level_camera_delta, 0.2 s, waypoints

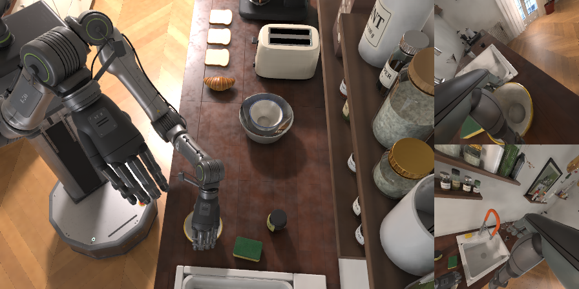R -148 683 364, 15 99 1, 58 -8 -81, 114, tips 18 -13 147, 25 124 148, 5 125 149, -15 125 145, -33 123 122. L -67 1381 479, 0 100 0, 16 0 99, 114, tips 18 19 144, 25 -129 146, 5 -123 148, -15 -122 145, -33 -120 124. Camera 1449, -1 86 51, 100 1 0

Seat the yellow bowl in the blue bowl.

R501501498500500500500t500500500r500500500 L500482499500500500498t500479505i499515504m500503500r500503500l500500500
